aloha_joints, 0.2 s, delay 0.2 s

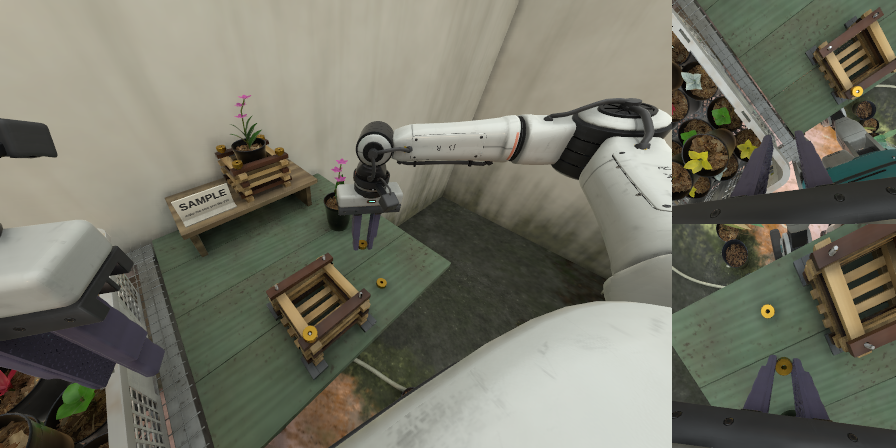R joints 99 55 -104 105 -87 82 -109, 452 -270 882, 1 0 -100, 37 93 1, 24. L joints 114 38 -82 125 119 -97 -104, 299 119 1049, 0 1 -100, -24 -97 -1, 35. Torso joints 330. Base. Camera 144 -38 1304, 65 -33 -68, -45 -89 0
[1.992, 0.657, -1.433, 2.181, 2.073, -1.696, -1.810, 0.27, 1.733, 0.960, -1.821, 1.838, -1.513, 1.427, -1.903, 0.19, 0.330, 0.000, 0.000, 0.000]

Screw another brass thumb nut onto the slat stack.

[1.991, 0.658, -1.434, 2.183, 2.071, -1.695, -1.810, 0.27, 1.796, 0.867, -1.787, 1.827, -1.441, 1.491, -2.137, 0.00, 0.330, 0.000, 0.000, 0.000]
